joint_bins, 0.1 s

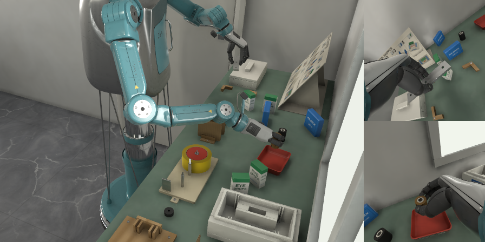R joints 19 33 -32 89 -10 -35 121, 586 -259 121, 63 53 -57, 65 -76 0, 25, tips 16 26 124, 24 66 125, 6 66 125. L joints 41 42 -53 129 25 -92 61, 424 170 208, 0 0 -100, -100 1 0, 21, tips 15 -29 124, 21 -65 126, 4 -66 125. Torso joints 426. Base. Camera 405 -1292 846, -13 82 -56, 99 16 2

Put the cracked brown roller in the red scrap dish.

128 123 128 115 117 138 135 27 128 128 128 128 128 128 128 128 128 128 128 128 128 128 128 128 18 128 128 128 128 128 128 128 128 128 128 128 128 128
